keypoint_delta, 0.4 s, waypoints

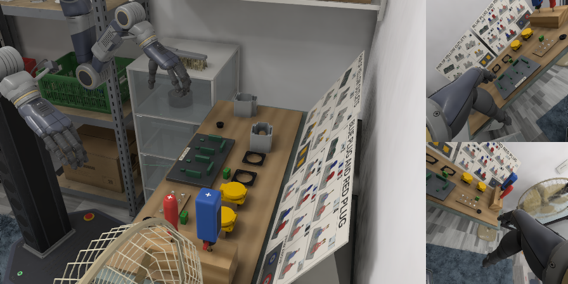R -354 538 770, 4 100 -2, 85 -4 -53, 96, tips 15 -12 123, 21 106 124, 4 106 125, -13 107 122, -28 104 102. L -149 537 1102, 4 100 -3, -85 5 52, 96, tips 15 12 123, 21 -106 124, 4 -106 125, -13 -107 122, -28 -104 102. Base. Camera 743, -1 55 83, 100 1 0

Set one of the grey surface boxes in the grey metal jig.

R501501499 L501501499 B564517566
